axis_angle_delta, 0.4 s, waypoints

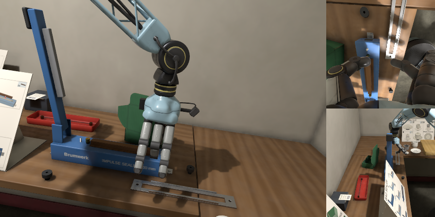R 700 -129 106, -1 1 -100, -94 -33 0, 50, tips 0 -38 159, 30 122 159, 0 36 162, -30 123 158. Camera 201 -344 437, 87 36 -34, 43 -90 12

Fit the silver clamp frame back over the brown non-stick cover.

position: -0.1 -13.2 -1.3; rotation: -0.73 -0.52 -0.44 0.2; gripper: 5.1; thumb: 0.0 -0.1 0.1; index: 0.0 0.3 -0.3; middle: 0.0 0.0 0.0; ring: 0.0 0.2 -0.2
